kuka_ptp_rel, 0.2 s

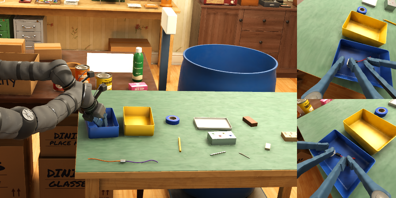R joints 66 -8 -57 36 60 -59 -159, 786 104 29, 53 34 -77, 54 -84 0, 0. L joints 65 26 -65 63 -147 67 4, 796 184 36, 58 -15 -80, -24 -97 0, 14. Camera 37 -1344 846, 51 77 -39, 84 -53 6

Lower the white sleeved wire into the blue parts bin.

R: PTP_REL {A1 0.02, A2 -0.02, A3 0.01, A4 -0.07, A5 0.02, A6 0.04, A7 -0.07}
R: GRIP(14.2)
L: PTP_REL {A1 0.40, A2 3.67, A3 -0.22, A4 7.42, A5 -1.53, A6 2.71, A7 2.69}
